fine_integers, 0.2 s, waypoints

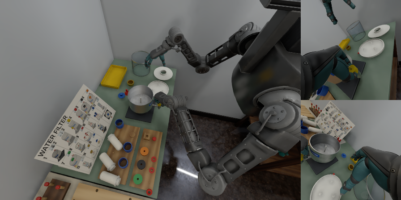R 508 -172 1033, 0 0 -100, 94 35 0, 96, tips 15 -12 123, 21 106 124, 4 106 125, -13 107 122. L 438 21 897, 10 -8 -99, -71 69 -13, 13, tips 19 -27 124, 15 -67 125, 7 -43 69, -10 -40 61. Base. Camera 434 517 1638, 8 -56 -82, -98 -19 3
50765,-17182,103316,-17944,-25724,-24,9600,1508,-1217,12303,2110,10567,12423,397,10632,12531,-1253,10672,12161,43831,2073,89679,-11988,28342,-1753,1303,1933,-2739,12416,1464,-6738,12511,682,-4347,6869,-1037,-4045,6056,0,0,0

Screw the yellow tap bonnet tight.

50781,-17215,103343,-17945,-25723,-12,9600,1492,-1200,12307,2113,10562,12425,393,10631,12533,-1256,10666,12164,43895,1933,89677,-6025,30480,-2015,0,1430,-3701,12205,1617,-5590,12226,679,-4344,6673,-1037,-4145,5803,0,8,0
